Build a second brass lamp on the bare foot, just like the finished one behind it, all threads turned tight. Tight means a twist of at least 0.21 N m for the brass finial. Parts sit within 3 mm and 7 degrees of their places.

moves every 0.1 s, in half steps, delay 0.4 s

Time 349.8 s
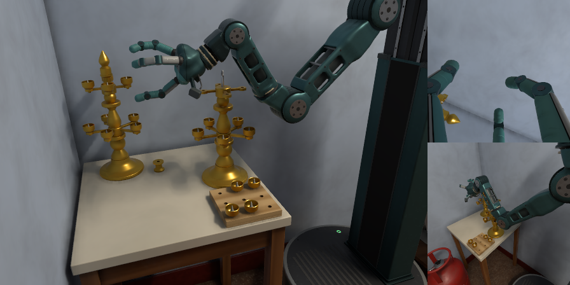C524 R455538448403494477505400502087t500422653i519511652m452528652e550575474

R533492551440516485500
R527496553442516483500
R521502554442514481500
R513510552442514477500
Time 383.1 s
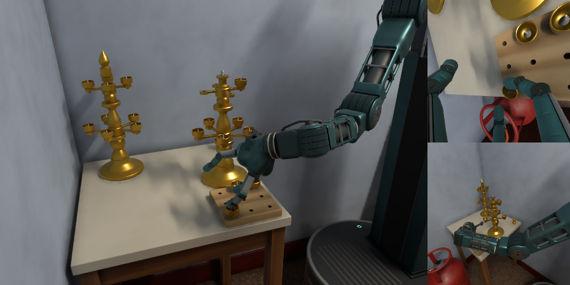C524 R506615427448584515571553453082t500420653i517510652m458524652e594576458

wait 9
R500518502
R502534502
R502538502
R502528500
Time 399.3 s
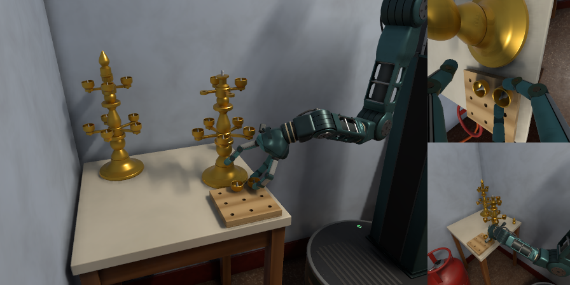C524 R522623459446584496582552477074t500420653i513508652m465520653e621599492

Ri496498498m506497499
hold
hold
hold
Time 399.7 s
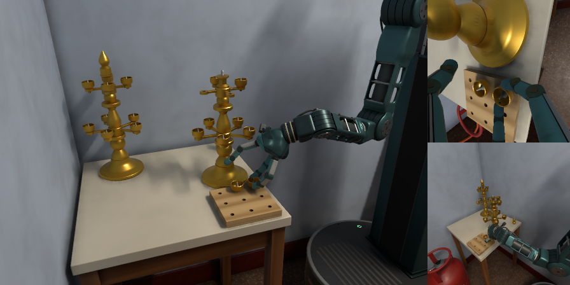C524 R522623458446584496582552476072t500420653i512507653m466519653e621599492

hold
R500498502
hold
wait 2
R500488500
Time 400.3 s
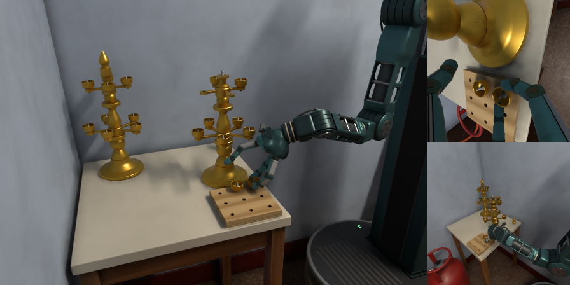C524 R522623458446584496582552477072t500420653i511507653m466519653e621599492

R500478500
R500472500
R504474498
R514478490502498500500
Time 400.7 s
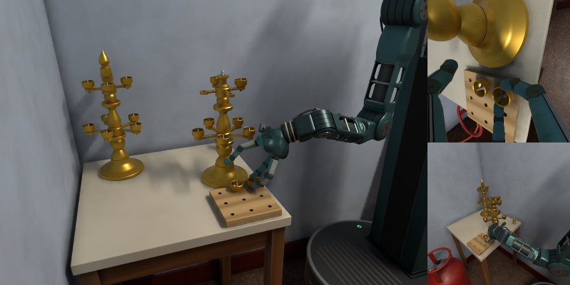C524 R522622459446584496582552476072t500420653i511507653m467519653e621599492

R524482482502496500500
R530480481500496500500
R530476481
R526472483500498500500
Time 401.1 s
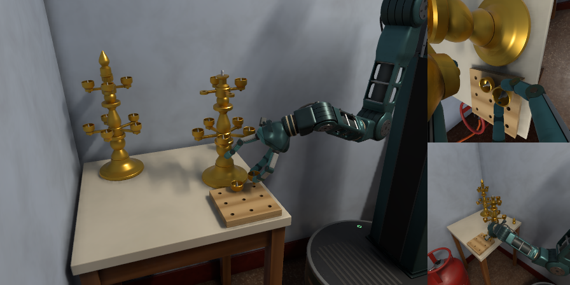C524 R523617458446584497582552477072t500420653i511507653m467519653e620599491

R520468484
R514462486500500502500
R508458486
R500448486500504500500
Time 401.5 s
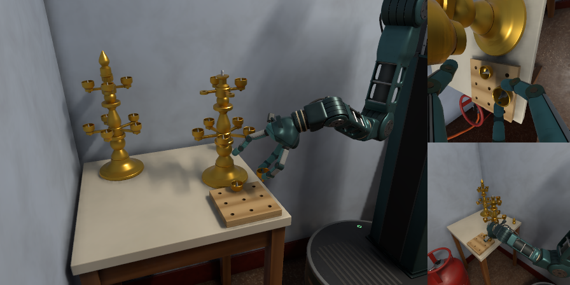C524 R530611454446584495583552479072t500420653i511507653m467519653e622599491

R494436484500506500500
R486420484500508500500
R476408484500510502500
R468396485500512502500
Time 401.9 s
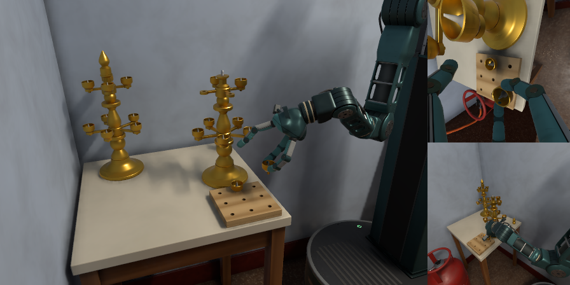C524 R531603451445583496582553478072t500420653i511507653m467519653e619598488

R464396487502512500500
R464406493502514500500
R466422499500516502500
R468434505500516502500
